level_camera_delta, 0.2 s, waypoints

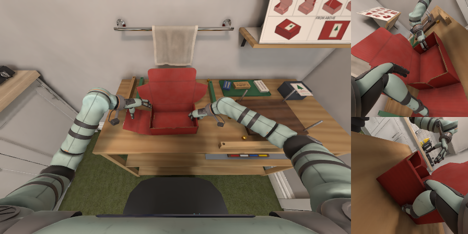R 106 566 383, -14 97 22, -99 -15 4, 3, tips 11 29 104, 18 44 105, 3 46 104. L -169 460 357, 9 98 16, -81 16 -57, 81, tips 13 10 103, 18 -89 104, 4 -89 106. Base. Head 0 50. Camera 583, 0 82 58, 100 0 0

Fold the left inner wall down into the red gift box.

R500504500499500500497t506533482i498476486m501490495 L482505497496484494500t500500500i500500500m500500500 B500500500
